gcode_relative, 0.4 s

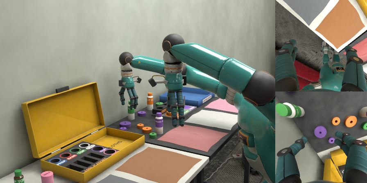R 624 -382 120, 0 0 -100, -50 87 0, 74, tips 0 -46 146, 12 45 147, -12 45 147. L 502 208 247, 0 0 -100, 0 -100 0, 126, tips 0 75 145, 12 -74 147, -12 -74 147. Base. Camera 708 1255 597, -8 -97 -24, -100 9 -3

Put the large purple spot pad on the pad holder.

T1 G91 G1 X14.3 Y5.7 Z-41.8 A0.0 B0.0 C0.0 S74.8
